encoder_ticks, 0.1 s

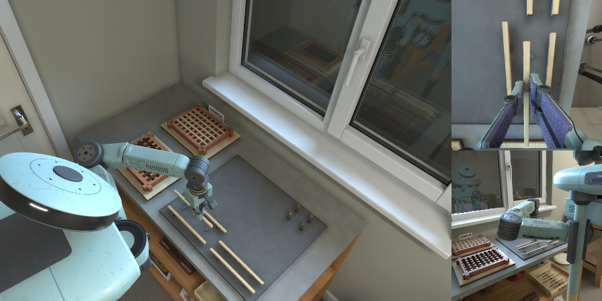R joints -87 100 74 136 71 93 30, 529 89 78, 0 -1 -100, -99 -14 0, 9. Torso joints 618. Base. Camera 141 -542 1250, 41 52 -75, 81 -58 4
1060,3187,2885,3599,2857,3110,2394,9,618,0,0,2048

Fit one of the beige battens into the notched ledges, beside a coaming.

1009,3183,2864,3548,2852,3151,2490,0,618,0,0,2048
